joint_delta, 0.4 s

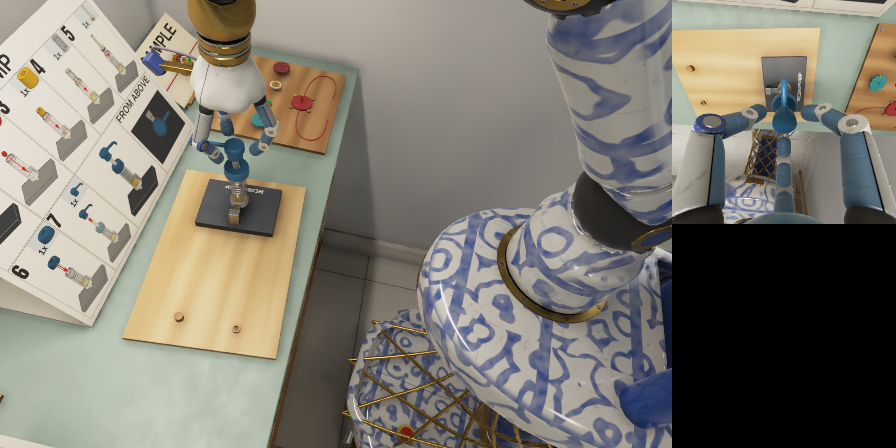R joints -30 35 -40 94 26 60 89, 549 13 174, 1 0 -100, -29 -96 -1, 45, tips 0 -31 147, 26 15 146, -26 15 147. Torso joints 537. Base. Camera 310 412 653, 10 -56 -82, -93 -33 12

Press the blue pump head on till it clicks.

R471434472499455556527525t500488500i512506500m489506500
